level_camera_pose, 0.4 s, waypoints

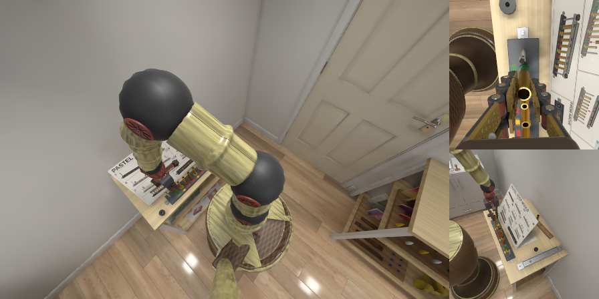R -275 836 264, 1 100 0, -75 1 66, 19. Base. Camera 1755, 0 86 51, 100 0 0
R431709316501600500425501566019 B500500500

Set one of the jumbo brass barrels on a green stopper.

R431711316501600500425501566000
